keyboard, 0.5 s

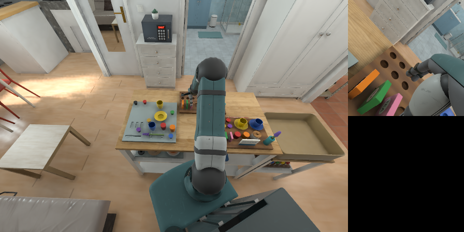R 132 737 727, 6 100 -2, -2 2 100, 96, tips 15 -13 123, 21 106 124, 4 106 125. Base. Head -24 53. Camera 1644, 0 80 61, 100 0 0

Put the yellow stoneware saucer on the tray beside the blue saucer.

> a109 f8 s53 i1 q9 j2
